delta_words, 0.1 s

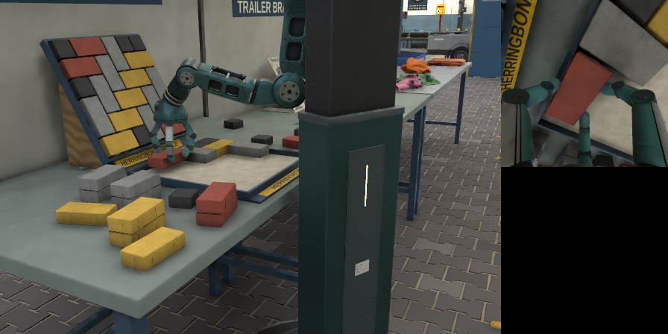R -230 367 1341, -2 100 1, 88 2 -48, 66, tips 0 -51 152, 32 18 150, -31 18 151. Base. Camera 414, -1 29 96, 100 2 0

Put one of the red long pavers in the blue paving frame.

R left 1 down 7 away 4 tipaway 0 close 15t500533491i489477492m510478493 B500500500
